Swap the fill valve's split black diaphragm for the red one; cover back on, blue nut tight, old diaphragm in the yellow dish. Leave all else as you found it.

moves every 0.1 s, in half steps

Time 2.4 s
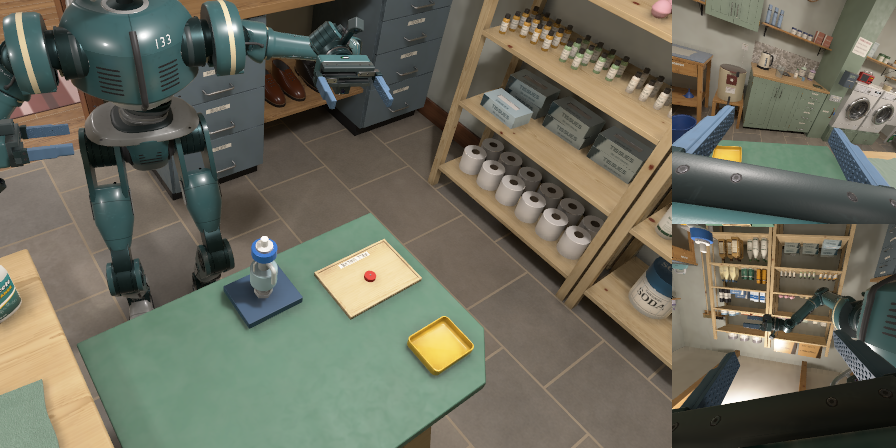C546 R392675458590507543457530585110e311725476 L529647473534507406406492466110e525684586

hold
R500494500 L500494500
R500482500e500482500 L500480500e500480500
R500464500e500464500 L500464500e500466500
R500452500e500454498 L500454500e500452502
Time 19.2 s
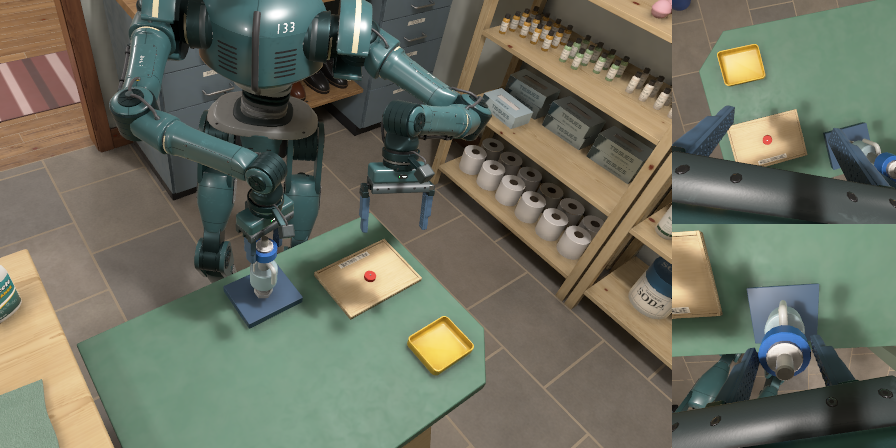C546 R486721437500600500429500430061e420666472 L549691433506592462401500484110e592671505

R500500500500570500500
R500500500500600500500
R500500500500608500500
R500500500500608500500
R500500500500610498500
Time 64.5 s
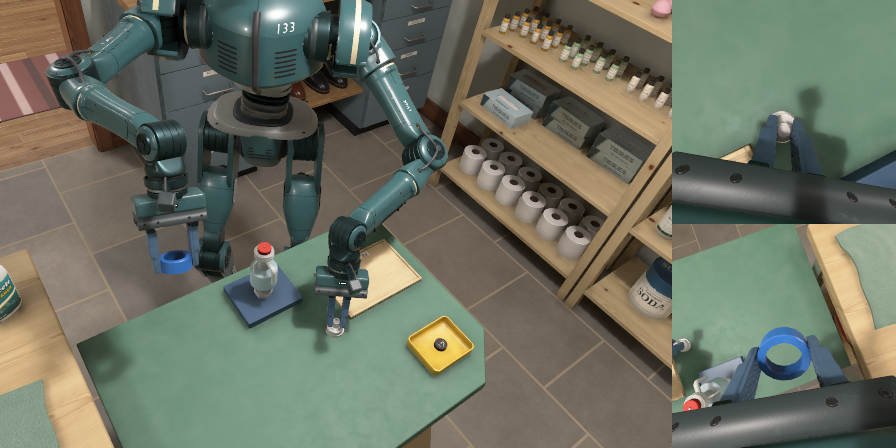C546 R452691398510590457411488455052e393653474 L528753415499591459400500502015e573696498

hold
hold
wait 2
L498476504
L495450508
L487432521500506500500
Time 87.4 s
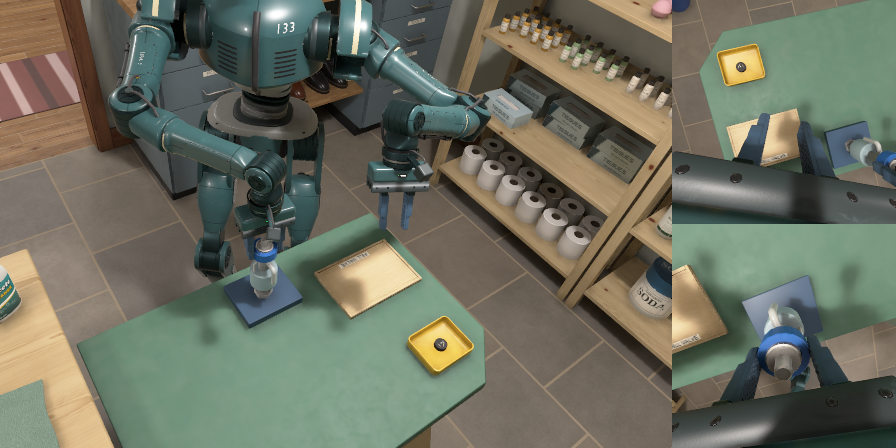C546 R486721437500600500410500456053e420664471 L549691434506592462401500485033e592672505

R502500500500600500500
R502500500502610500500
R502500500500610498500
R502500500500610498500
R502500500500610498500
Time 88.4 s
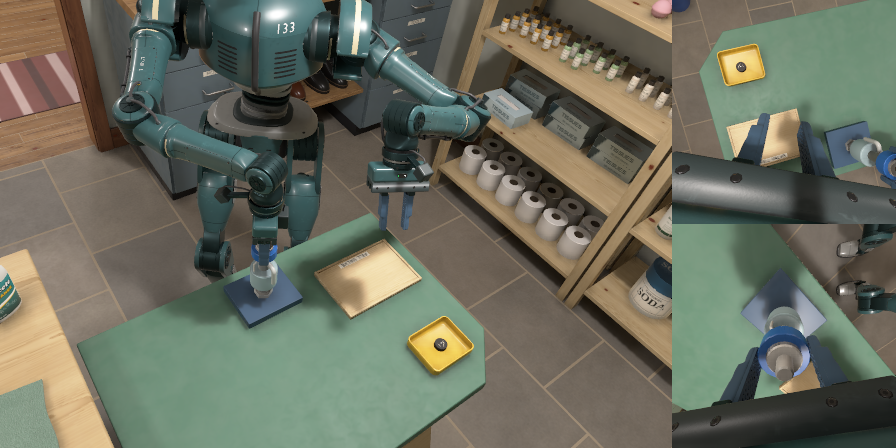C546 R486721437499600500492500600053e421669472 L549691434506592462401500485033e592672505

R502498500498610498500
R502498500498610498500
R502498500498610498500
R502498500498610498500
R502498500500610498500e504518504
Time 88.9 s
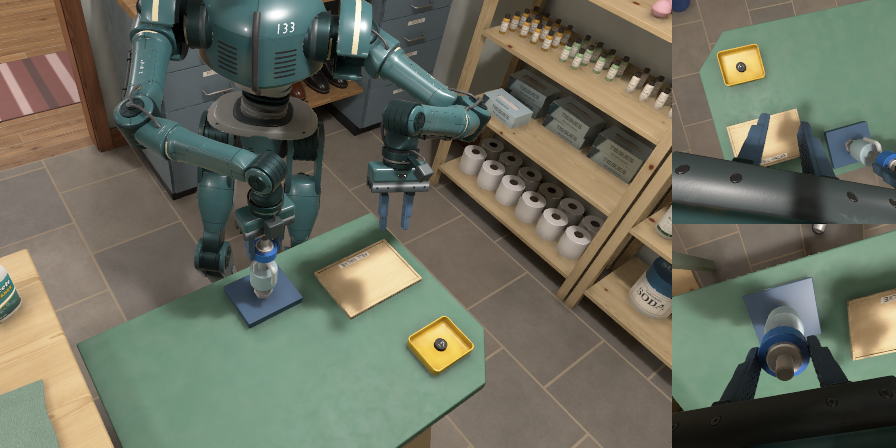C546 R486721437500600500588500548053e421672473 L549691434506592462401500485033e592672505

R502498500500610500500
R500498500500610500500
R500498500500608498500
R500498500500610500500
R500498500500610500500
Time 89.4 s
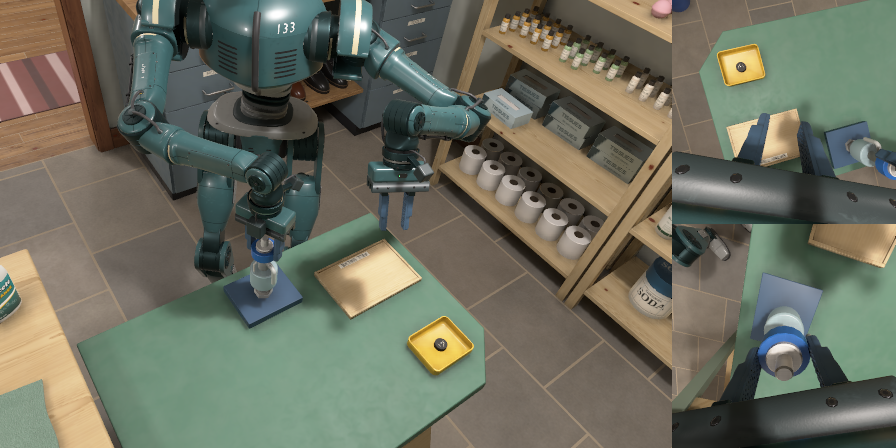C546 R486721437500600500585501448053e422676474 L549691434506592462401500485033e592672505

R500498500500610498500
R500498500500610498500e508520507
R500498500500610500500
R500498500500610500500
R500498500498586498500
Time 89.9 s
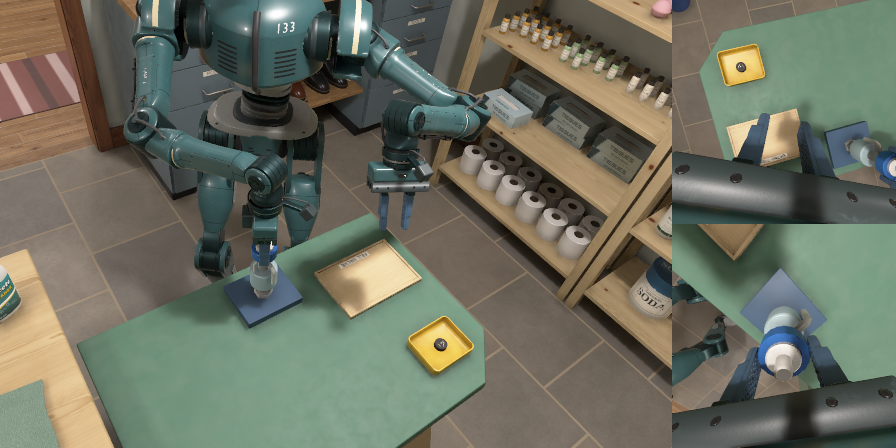C546 R487722437500600500498500400053e424680476 L549691434506592462401500485033e592672505

R500498500498542500500
hold
hold
R500498500500498500510
R500498500500500500508
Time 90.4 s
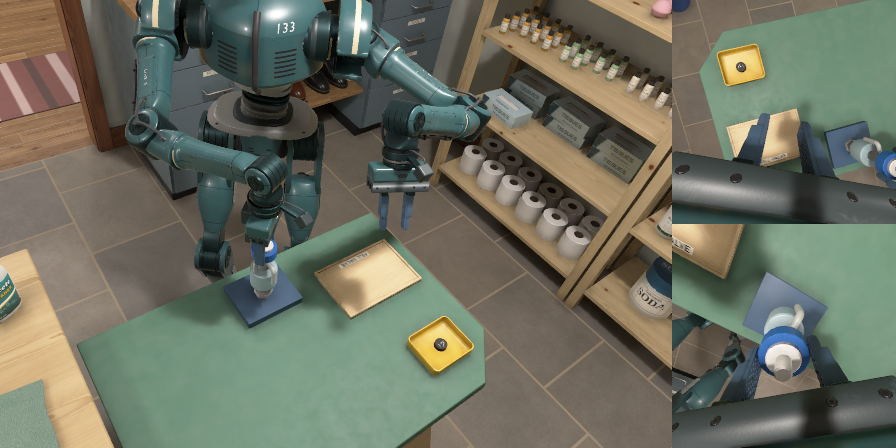C546 R487721437500600501480501402054e424681476 L549691434506592462401500485033e592672505

R500498500498500500500
hold
R498502500500492500500
R500500500500456500500
R500500500500418500500
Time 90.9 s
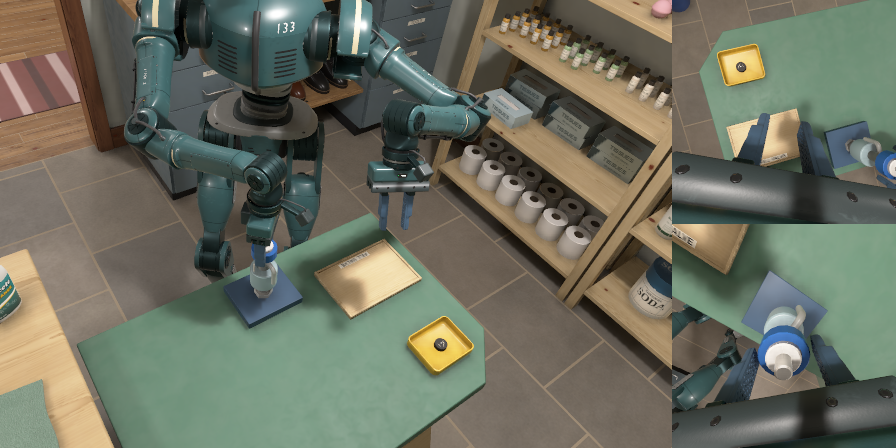C546 R486721437500600500494500400061e424680476 L549691434506592462401500485033e592672505

R500500500500400500500
R500500500500398502500
R500500500500396502500
R500500500500396500500
R500500500500396500500
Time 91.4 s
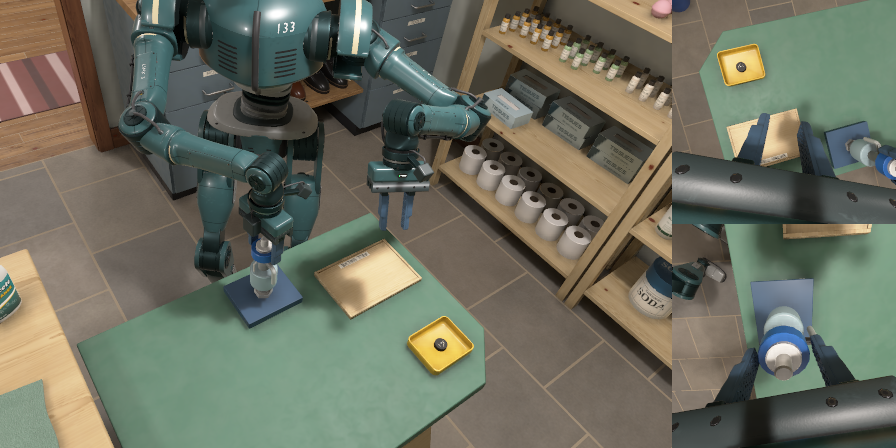C546 R487721437500600500579500439061e422676474 L549691434506592462401500485033e592672505

R500498500500398500500e496494498
R500498500500398500500
R500500500500396500500
R500500500500396500500
R500500500500398500500
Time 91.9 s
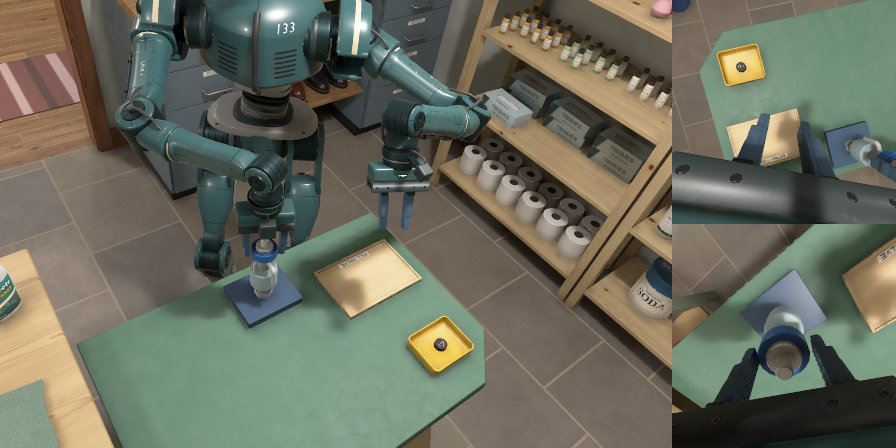C546 R486721437500600500595500531061e421673473 L549691434506592462401500485033e592672505

R500500500500398500500
R500500500500398500500
R500500500500398500500
R500500500500396500500
R500500500500396500500
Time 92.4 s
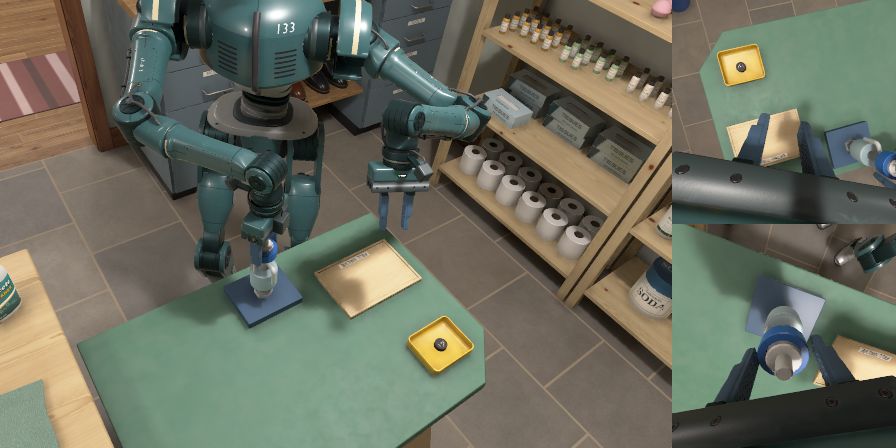C546 R486721437500600500528500596061e420669472 L549691434506592462401500485033e592672505

R500498500500404500500
R500500500500442500500
hold
R500500500500498500500
R500500500500500500482
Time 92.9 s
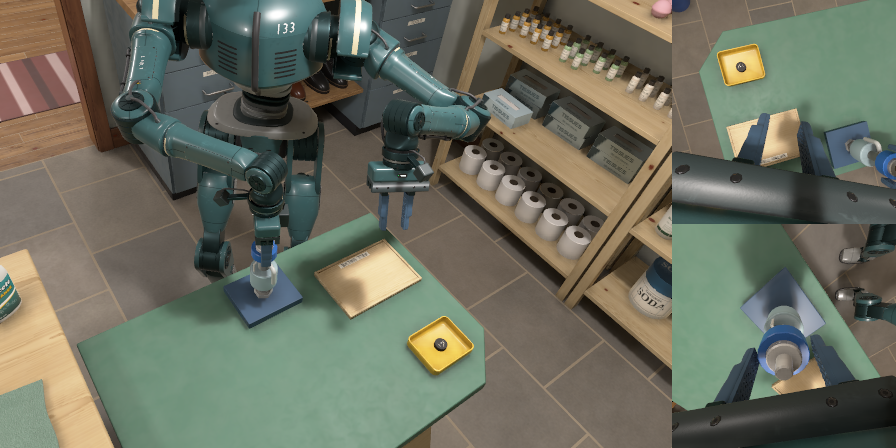C546 R486721437500600500482500598061e420668472 L549691434506592462401500485033e592672505

hold
hold
hold
R500500500500508500500
R500500500500542500500
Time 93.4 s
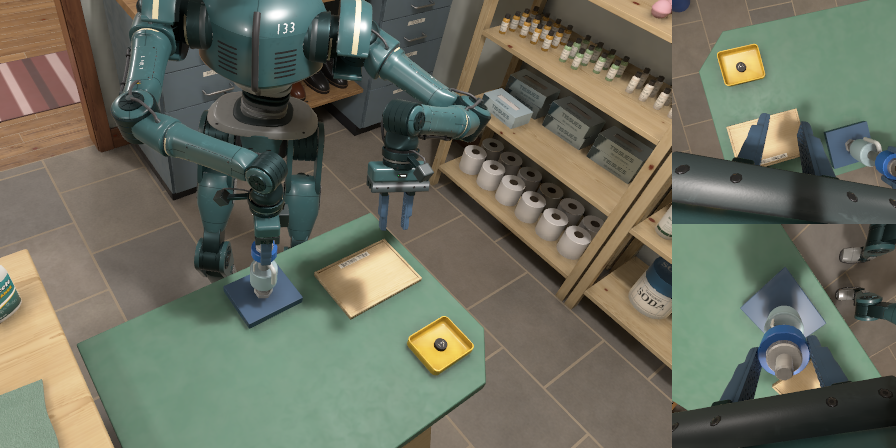C546 R486721437500600500484500599053e420668472 L549691434506592462401500485033e592672505

R500500500500580500500e504512502
R500500500500598500500
R500500500500600498500
R500500500500600498500
R500500500500600500500
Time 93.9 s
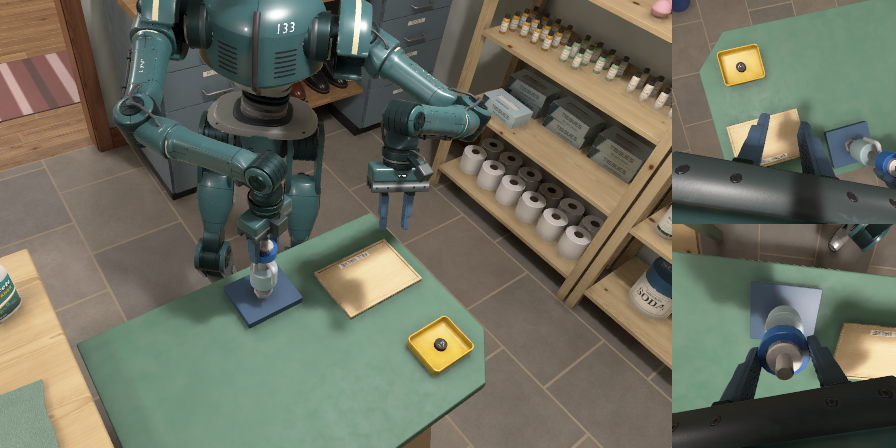C546 R486721437500600500557500582053e421671473 L549691434506592462401500485033e592672505

R500500502500600500500
R500500502500600498500
R500500502500602498500e502518504
R500498502500600498500
R500498502500600498500
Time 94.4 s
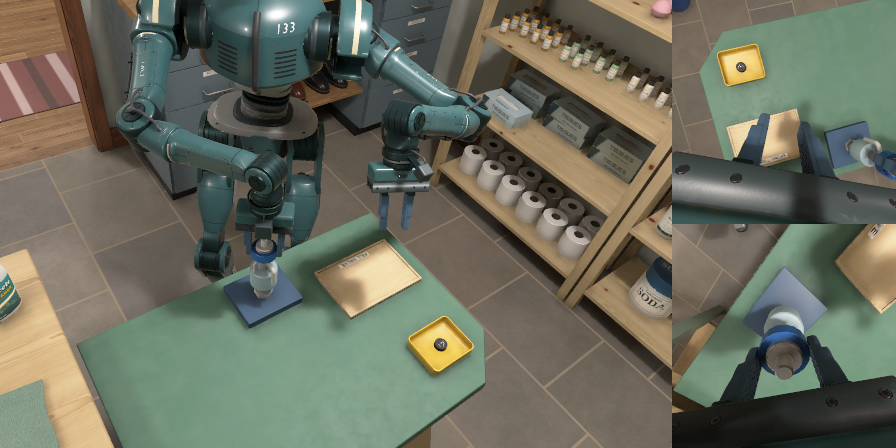C546 R486721436499600500600501491053e422674473 L549691433506592462401500485033e592672505

R502498502500600498500
R502498502500600498500
R502498502500594498500
R500498500500560498500
R498498498500528500500
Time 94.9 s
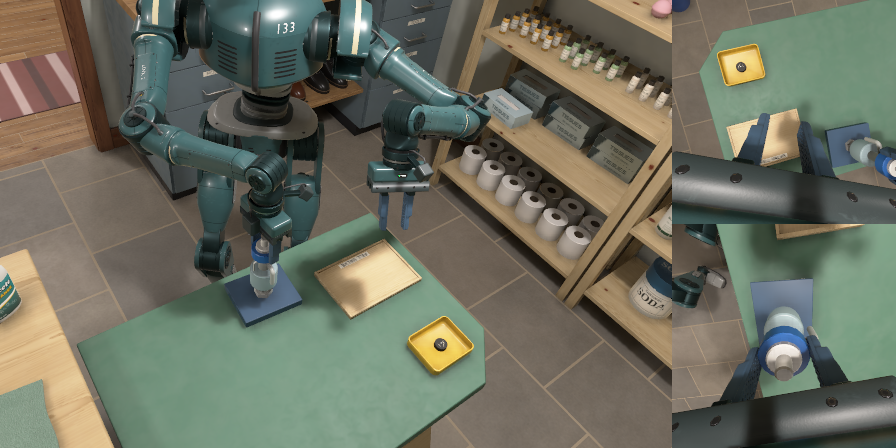C546 R487721437500600500565500424053e422677474 L549691434506592462401500485033e592672505

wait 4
R500498498
hold
hold
R500498498500508500524
hold
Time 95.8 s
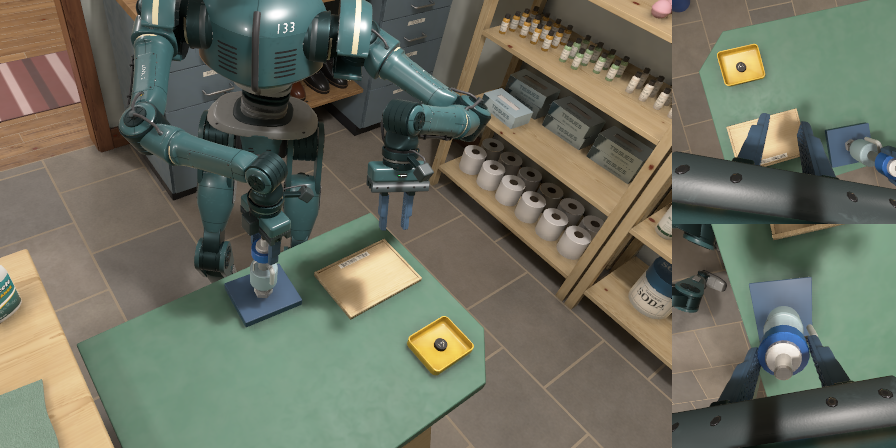C546 R486721436500600500562500422060e422677474 L549691434506592462401500485033e592672505

hold
R500502500500502500500
hold
hold
R500494502
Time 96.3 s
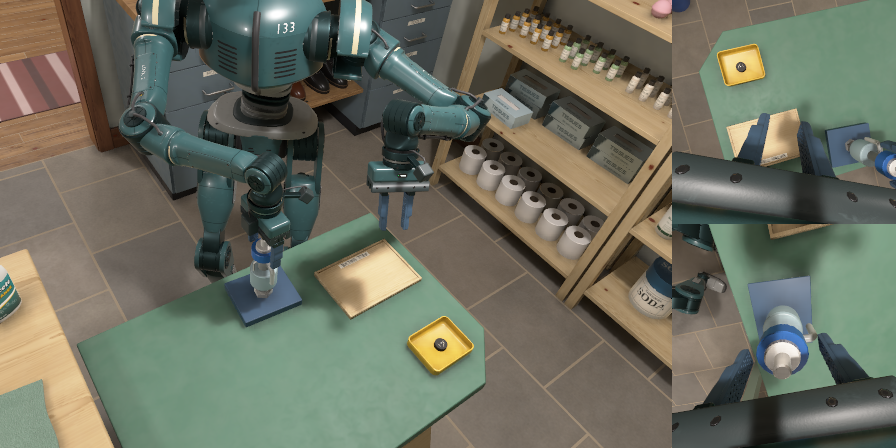C546 R486721436500600500561500421076e422677474 L549691434506592462401500485033e592672505

R500470502
R500442500
R498428504496500498500e491462489
R495428512490500493500e467454488
R487442521481500489500e436464492
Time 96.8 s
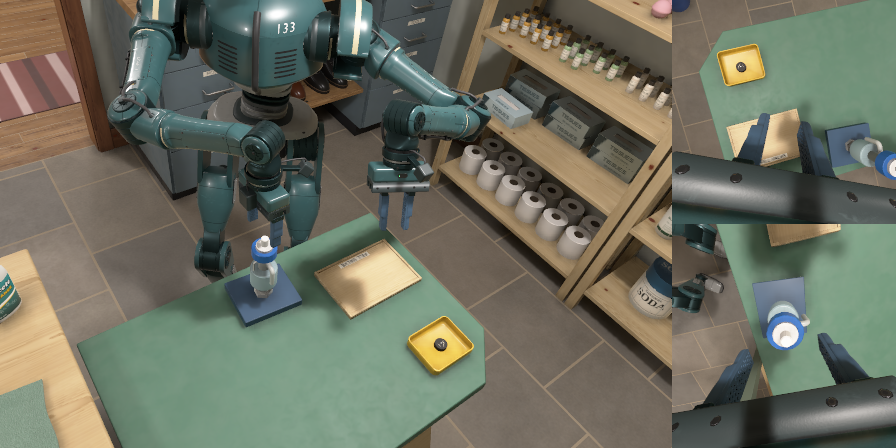C546 R486705438503600494561493421076e419669472 L549691434506592462401500485033e592672505

R478460533475500484500
R475468540471500480500
R475468538471500480500
R480474533475500484500
R484480525481500489500
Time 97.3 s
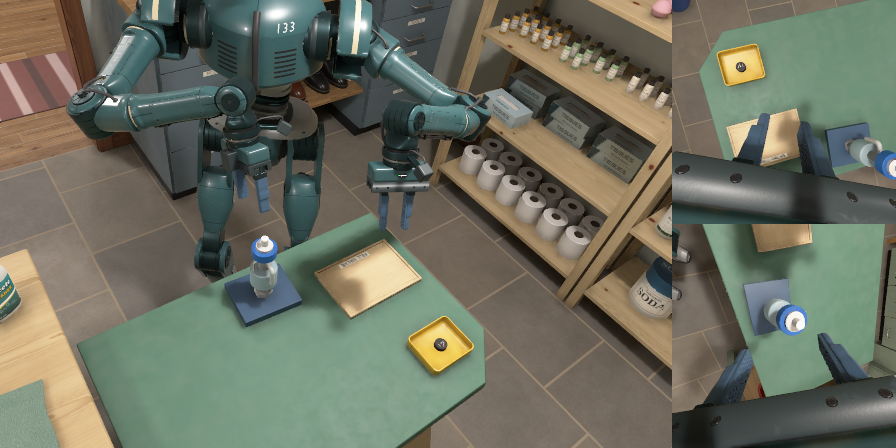C546 R479697448519593469557464426076e399669474 L549691434506592462401500485033e592672505

R491488513490500493500
hold
hold
hold
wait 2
R500502500
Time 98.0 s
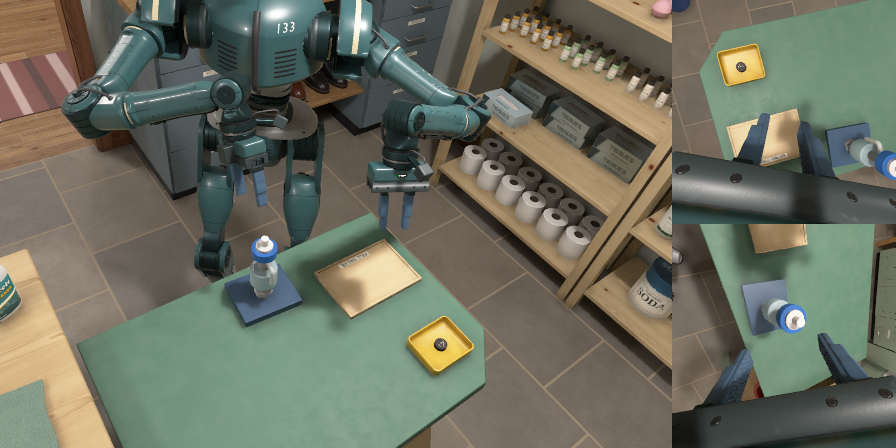C546 R479696449521592467557461427076e397669474 L549691434506592462401500485033e592672505

hold
R500502500
hold
hold
hold
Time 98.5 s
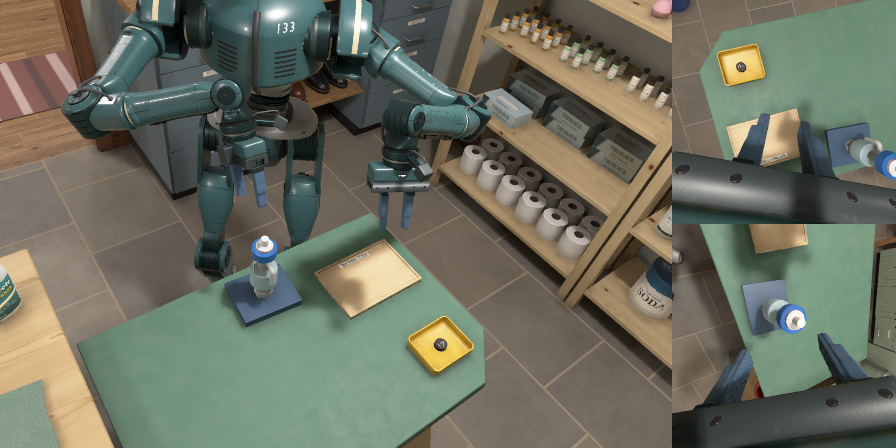C546 R479696449521592467557461427076e397670474 L549691434506592462401500485033e592672505

hold
hold
hold
hold
hold
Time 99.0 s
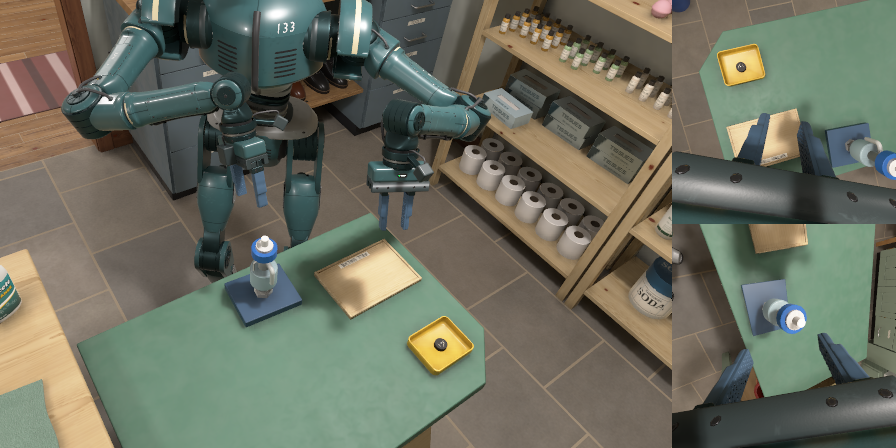C546 R479696449521592467557461427076e397670474 L549691434506592462401500485033e592672505

done
